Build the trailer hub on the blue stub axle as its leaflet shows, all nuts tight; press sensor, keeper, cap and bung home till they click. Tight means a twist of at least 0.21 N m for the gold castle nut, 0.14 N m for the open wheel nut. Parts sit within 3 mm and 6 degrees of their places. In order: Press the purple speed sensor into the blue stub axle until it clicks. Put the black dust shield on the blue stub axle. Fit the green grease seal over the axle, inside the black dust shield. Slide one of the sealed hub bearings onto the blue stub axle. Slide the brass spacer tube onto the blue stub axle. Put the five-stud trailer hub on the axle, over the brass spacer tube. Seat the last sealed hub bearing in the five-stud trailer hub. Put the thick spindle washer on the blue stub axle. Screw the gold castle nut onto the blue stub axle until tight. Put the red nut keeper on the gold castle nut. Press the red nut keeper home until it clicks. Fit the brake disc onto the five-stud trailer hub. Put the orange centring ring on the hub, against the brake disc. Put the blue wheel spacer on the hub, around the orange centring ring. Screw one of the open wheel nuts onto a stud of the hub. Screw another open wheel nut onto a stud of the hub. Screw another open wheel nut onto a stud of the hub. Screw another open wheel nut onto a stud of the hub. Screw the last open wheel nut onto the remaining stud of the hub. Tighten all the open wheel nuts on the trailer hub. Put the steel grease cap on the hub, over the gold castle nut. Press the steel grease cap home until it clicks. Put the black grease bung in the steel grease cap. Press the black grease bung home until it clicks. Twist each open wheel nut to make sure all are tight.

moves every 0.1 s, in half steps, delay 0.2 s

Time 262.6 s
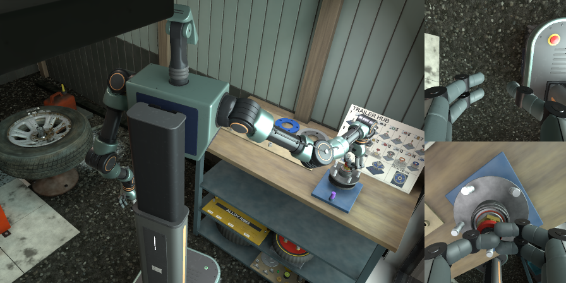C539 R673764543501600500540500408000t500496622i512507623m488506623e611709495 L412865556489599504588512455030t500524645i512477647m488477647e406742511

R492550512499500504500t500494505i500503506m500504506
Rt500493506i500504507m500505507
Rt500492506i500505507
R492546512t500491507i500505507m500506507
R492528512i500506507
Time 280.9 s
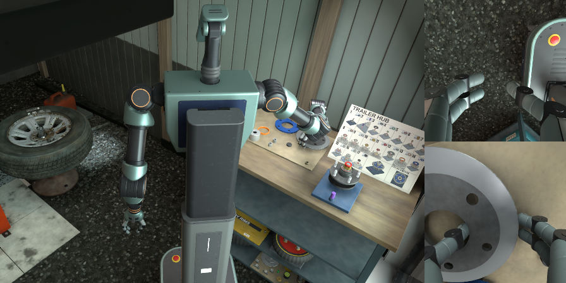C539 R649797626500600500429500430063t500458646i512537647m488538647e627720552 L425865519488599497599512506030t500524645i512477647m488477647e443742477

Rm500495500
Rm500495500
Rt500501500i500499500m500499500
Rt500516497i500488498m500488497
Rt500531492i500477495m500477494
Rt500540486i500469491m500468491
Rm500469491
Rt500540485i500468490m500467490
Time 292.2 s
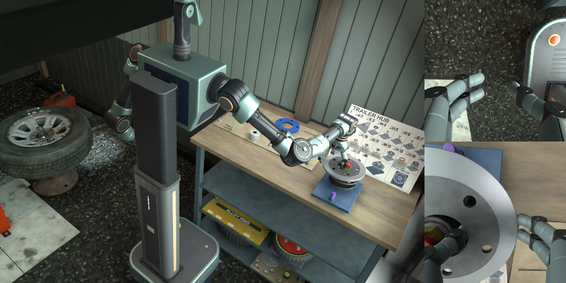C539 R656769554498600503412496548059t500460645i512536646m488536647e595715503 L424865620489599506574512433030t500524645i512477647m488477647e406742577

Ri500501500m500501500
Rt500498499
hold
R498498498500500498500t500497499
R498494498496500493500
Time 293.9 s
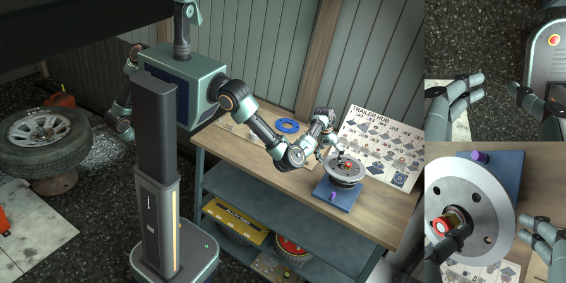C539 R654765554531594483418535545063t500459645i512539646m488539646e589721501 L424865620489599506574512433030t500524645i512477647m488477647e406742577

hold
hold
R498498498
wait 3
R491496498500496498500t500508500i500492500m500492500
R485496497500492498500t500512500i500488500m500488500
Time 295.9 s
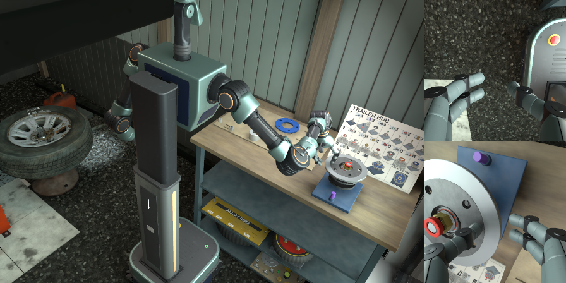C539 R650766552533594489411535529036t500473645i512526647m488526646e589715491 L425865620489599506574512433030t500524645i512477647m488477647e406742577

R517498494
R515498495
R511498496
R509498496
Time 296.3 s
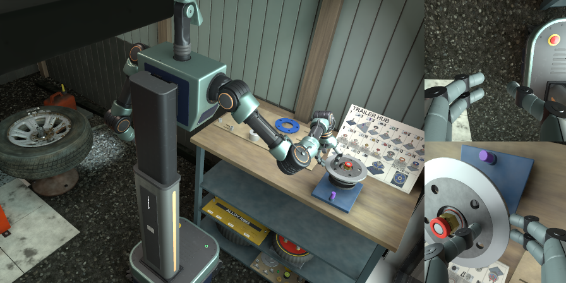C539 R654766551533594489411535529037t500473645i512527647m488527646e590714491 L425865620489599506574512433030t500524645i512477647m488477647e406742577

R509500496i500497499m500496500
R507500496m500497500
R505498497i500497499
hold
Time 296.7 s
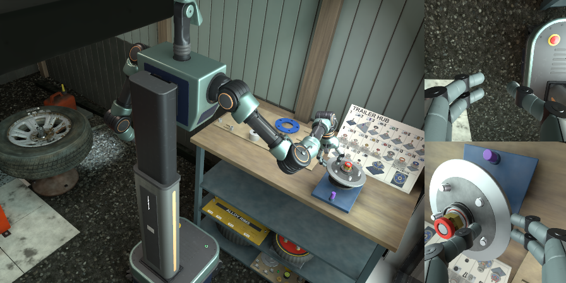C539 R655766550533594489411535529038t500473645i512528647m488528647e590714492 L424865620489599506574512433030t500524645i512477647m488477647e406742577

Ri500500501
Ri500501500m500501500
R496498501502500502500t500496500i500505500m500505500
R494496501504500511500t500487500i500513500m500513500
R492494502507500521500t500483500i500517500m500517500
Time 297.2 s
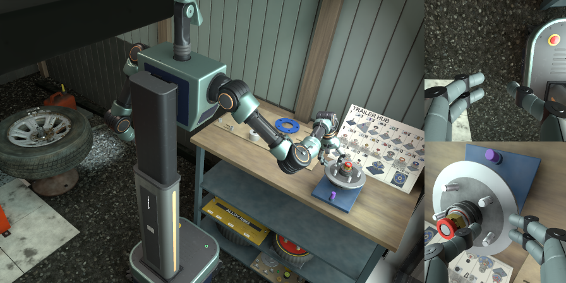C539 R656766550533594489411535529036t500473645i512526647m488526647e590714492 L424865620489599506574512433030t500524645i512477647m488477647e406742577

R491492504511500532500
R489492504512500538500
R489492504512498536500
R489494504510498527500
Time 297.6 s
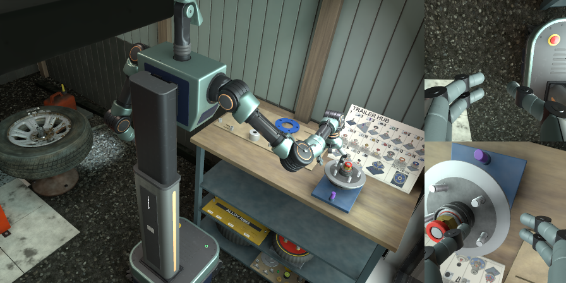C539 R654765551516599495407517531068t500457645i512542647m488542647e592712493 L424865620489599506574512433030t500524645i512477647m488477647e406742577

R492496502505500513500
hold
hold
hold
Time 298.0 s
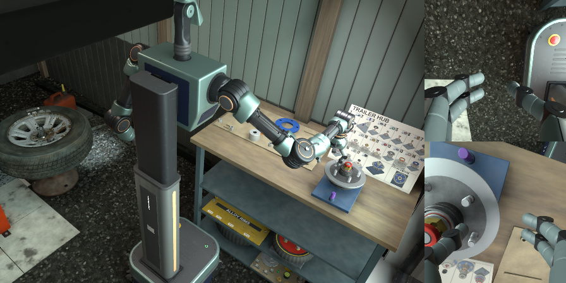C539 R653765551500600501405500531071t500455645i512544647m488543647e595711497 L425865620489599506574512433030t500524645i512477647m488477647e406742577

R484488522t500496500i500504500m500504500
R469480546500496500500
R455490573m500504500
R444508590500494500500i500502500
R439516597500494500500t500499500
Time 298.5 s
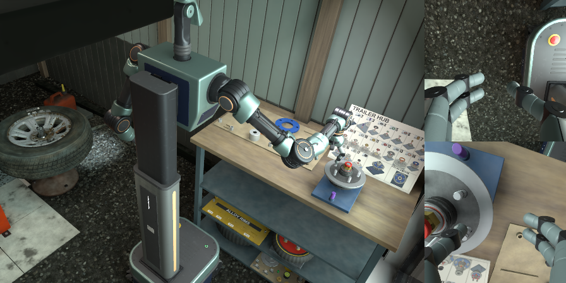C539 R650763556500600501405500530076t500453645i512546647m488546647e594713499 L425865620489599506574512433030t500524645i512477647m488477647e406742577

R439516597500494500500
R439518597500494500500
R437518598500494498500
R437518598500494498500
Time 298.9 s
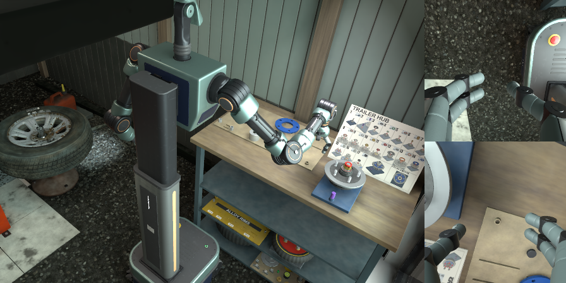C539 R638766576500600501403500526079t500451645i512548647m488548647e588727517 L425865620489599506574512433030t500524645i512477647m488477647e406742577

R437516598500494500500
R439518597500494500500
R439518597502494500500
R439518597502494500500
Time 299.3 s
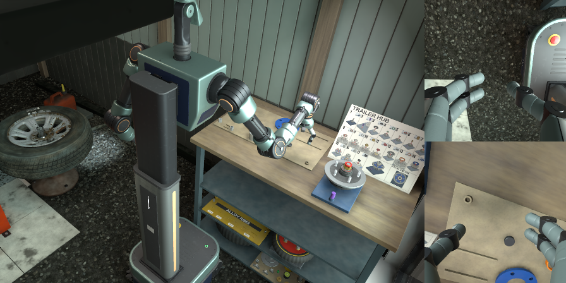C539 R626770596500600500402500522080t500451645i512548647m488548647e577736538 L424865620489599506574512433030t500524645i512477647m488477647e406742577

R439518595500494500500
R439518595500494500500
R437518598500494500500
R441518595502494498500
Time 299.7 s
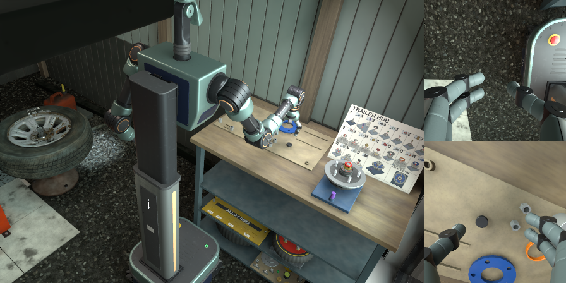C539 R614774617500600500402500518080t500451645i512548647m488548647e566737557 L424865620489599506574512433030t500524645i512477647m488477647e406742577

R439518597502494500500
R442522592500494500500
R444528590500494500500
R460542562502494500500
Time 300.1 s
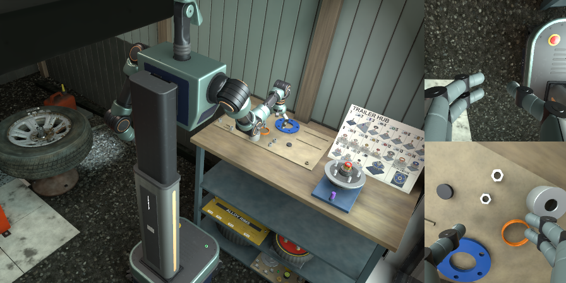C539 R601779638500600500401500513080t500451645i512548647m488548647e556732573 L424865620490599506574512433030t500524645i512477647m488477647e406742577

R479550533
R493536508
hold
hold
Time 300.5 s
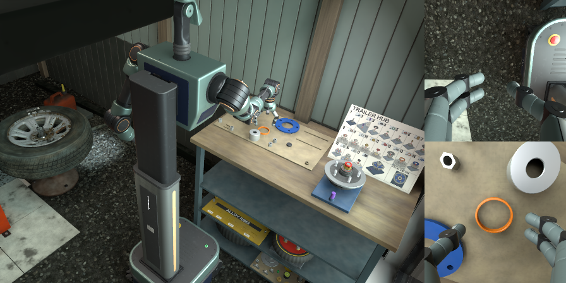C539 R592787652500600500400500509080t500451645i512548647m488548647e554724583 L424865620490599506574512433030t500524645i512477647m488477647e406742577

hold
R500498498
hold
R503508497
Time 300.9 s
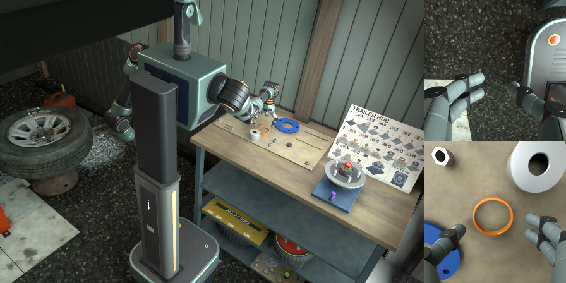C539 R592789653500600501400500509080t500451645i512548647m488548647e554724583 L424865620490599506574512433030t500524645i512477647m488477647e406742577

R507524494498500500500
R507536494
R505534497
R502526498
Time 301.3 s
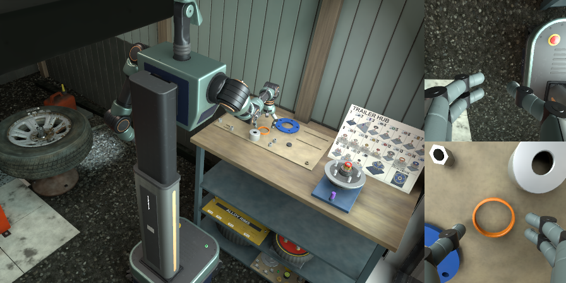C539 R593791652500600500400500509080t500451645i512548647m488548647e555723583 L424865620490599506574512433030t500524645i512477647m488477647e406742577

R500510498
hold
hold
Rt500509500i500492500m500492500
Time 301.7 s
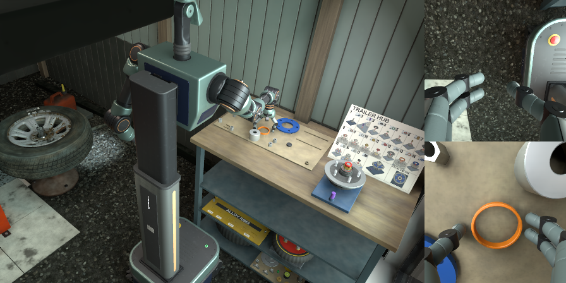C539 R594797652500600500400500509080t500451645i512548647m488548647e557722584 L424865620490599506574512433030t500524645i512477647m488477647e406742577

Rt500512500i500488500m500488500
Rt500511500i500488500m500488500
Rt500511500i500488500m500488500
Rt500502500i500498500m500499500
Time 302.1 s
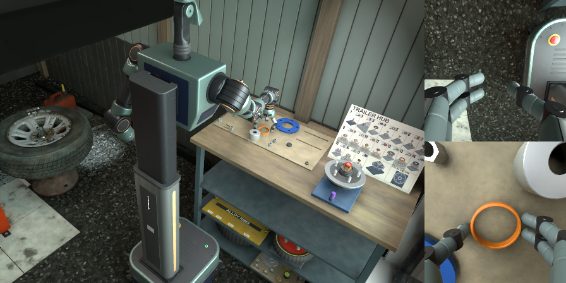C539 R593797652500600500400500509065t500460645i512541647m488542647e557722584 L424865620490599506574512433030t500524645i512477647m488477647e406742577

Rt500508498i500494499m500494499
Rt500515497i500489498m500490498
Rt500517497i500486498m500487498
Rt500517497i500484498m500485498
hold
Rt500517497
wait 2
R514482479
R530464459
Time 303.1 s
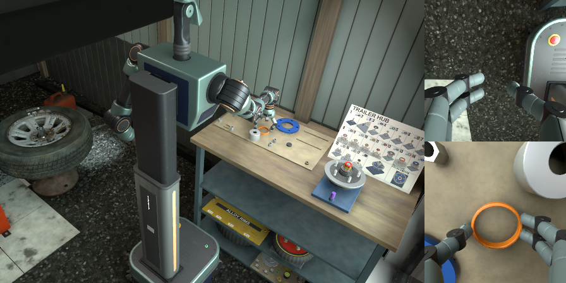C539 R593797652500600500400500509061t500462645i512540646m488540646e557722584 L424865620490599506574512433030t500524645i512477647m488477647e406742577

R547458435
R556460420
R564462410
R567462412500502500500
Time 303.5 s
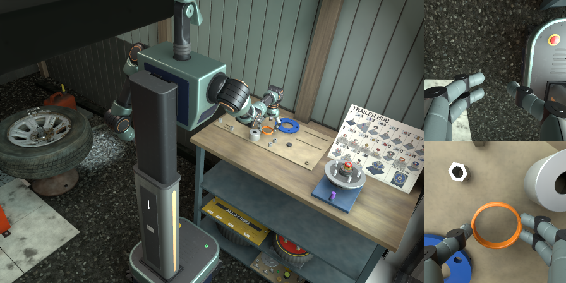C539 R599791645500600500400500509061t500462645i512540646m488539646e557728577 L424865620490599506574512433030t500524645i512477647m488477647e406742577

R565462414
R565462412
R564462410
R563462413
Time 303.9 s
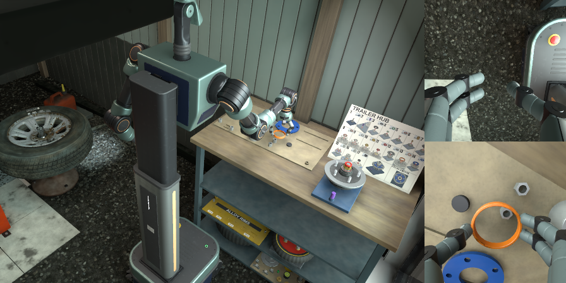C539 R612784627500600500401500510061t500462645i512540646m488539646e564734564 L424865620490599506574512433030t500524645i512477647m488477647e406742577

R563462413500502500500
R565462412
R563462413
R563462413
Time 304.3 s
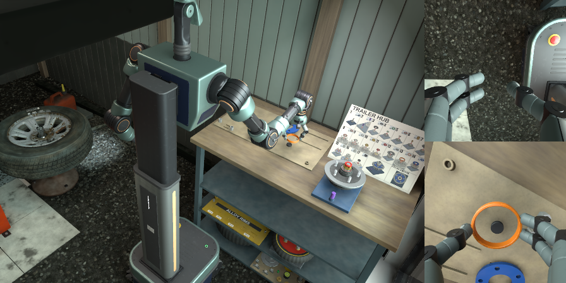C539 R626776608500600500401500511061t500462645i512540646m488539646e574735550 L424865620490599506574512433030t500524645i512477647m488477647e406742577

R563462415498502500500
R563462415
R565460412
R561464413
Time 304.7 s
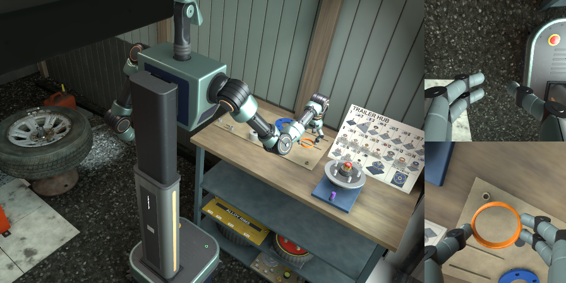C539 R639769590500600500401500512061t500462645i512540646m488539646e586730535 L424865620490599506574512433030t500524645i512477647m488477647e406742577

R561462413500502500500
R563460413
R563462415
R565462412500502498500
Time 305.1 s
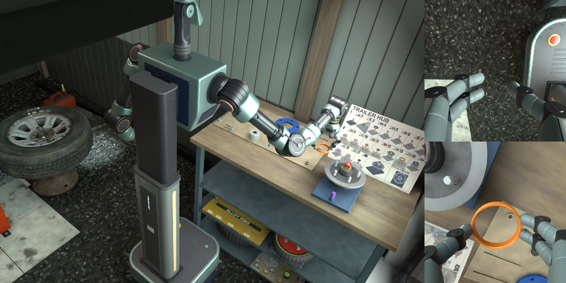C539 R653761572500600500401500512061t500462645i512540646m488539646e595721521 L425865620489599506574512433030t500524645i512477647m488477647e406742577

R561464415
R558470418
R542502440
R524528462
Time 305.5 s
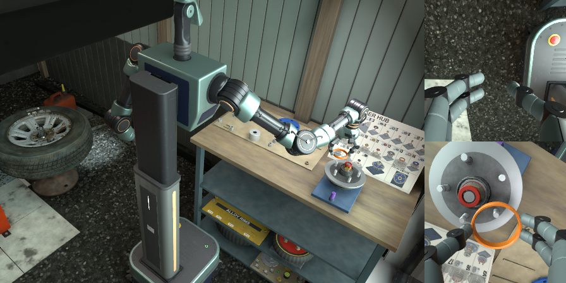C539 R667753553500600500401500514061t500462645i512540646m488539646e600710513 L425865620489599506574512433030t500524645i512477647m488477647e406742577

R507528486
R499510496
hold
hold
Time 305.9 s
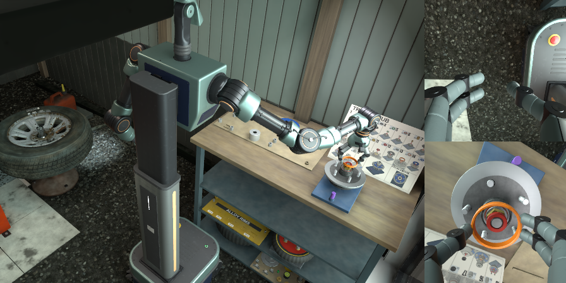C539 R674757544500600500401500514061t500462645i512540646m488539646e602708511 L425865620489599506574512433030t500524645i512477647m488477647e406742577

hold
R498498500500502500500
R496510501
R497530503500500502500
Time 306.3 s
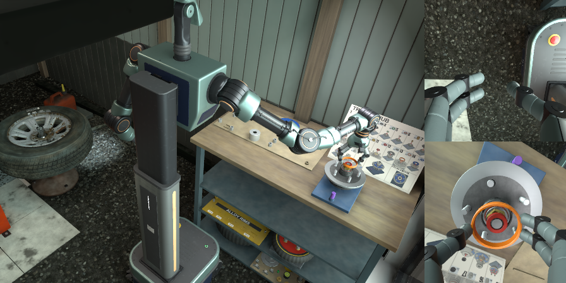C539 R673757544500600500401500514061t500462645i512540646m488539646e602708511 L425865620489599506574512433030t500524645i512477647m488477647e406742577

R496540501
R498534500
R496528501
R496522501
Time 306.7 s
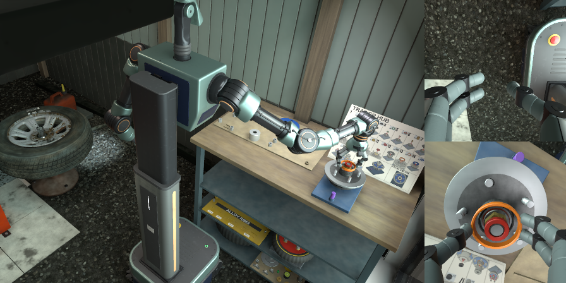C539 R673763545499600500401499514061t500462645i512540646m488539646e601709513 L425865620489599506574512433030t500524645i512477647m488477647e406742577

R498522498
R498528498
R496526501
R496512501
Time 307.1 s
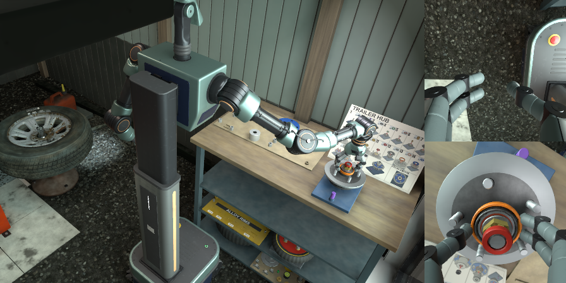C539 R673769545499600500401499514061t500462645i512540646m488539646e600711514 L425865620489599506574512433030t500524645i512477647m488477647e406742577

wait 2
Rt500509499i500493500m500493500
Rt500501500i500500501m500500501
Rt500499500i500502500m500502500
Rt500498500i500503500m500503500
Rt500498500
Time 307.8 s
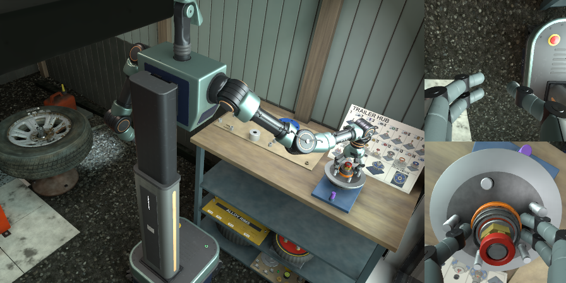C539 R673772545499600500401499514063t500460645i512540647m488540647e600712515 L425865620489599506574512433030t500524645i512477647m488477647e406742577

hold
R498490498i500502500m500502500
R498476500
R500470500m500500499
R498480500t500499500i500499500m500499500
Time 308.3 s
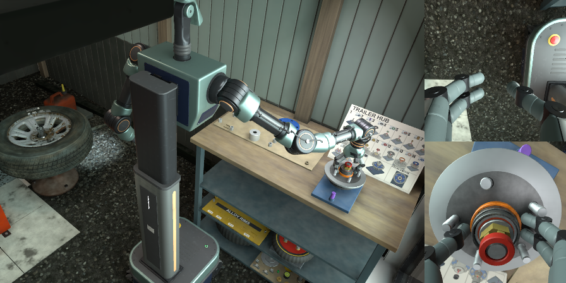C539 R673771545499600500401499514067t500458645i512542647m488542647e600712515 L425865620489599506574512433030t500524645i512477647m488477647e406742577

hold
hold
hold
Rt500496500i500503500m500504500
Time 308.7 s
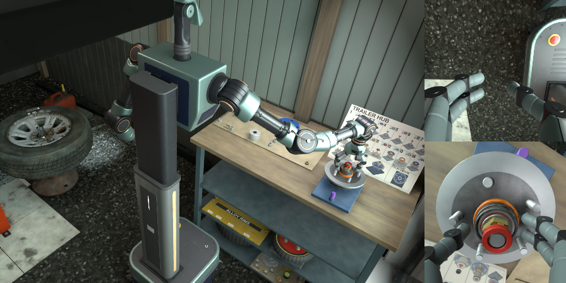C539 R673768545499600500401499514068t500457645i512542647m488542647e600711514 L425865620489599506574512433030t500524645i512477647m488477647e406742577

Rt500481500i500518500m500519500
Rt500460493i500539494m500541494
Rt500451484i500551485m500547487
R498496498500502500500t500461482i500539484m500540483
Rt500478486i500524486m500524486
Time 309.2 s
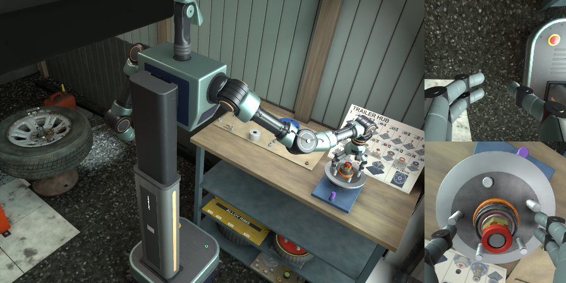C539 R673768545499600500401499514123t500429643i512569645m488570645e600711514 L425865620489599506574512433030t500524645i512477647m488477647e406742577

hold
Rt500494494
hold
R496482499t500507506i500491505m500491505
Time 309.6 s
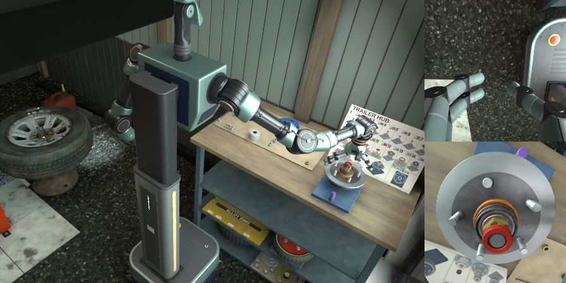C539 R673768545499600500401499515126t500400627i512601630m488601630e600711515 L425865620489599506574512433030t500524645i512477647m488477647e406742577

R498454498t500512510i500487508m500487508
R489436488500496500500t500512510i500488508m500488508
R475432471502486500500t500502501i500499500m500499500
R462450455502476498500t500508505i500494503m500494503
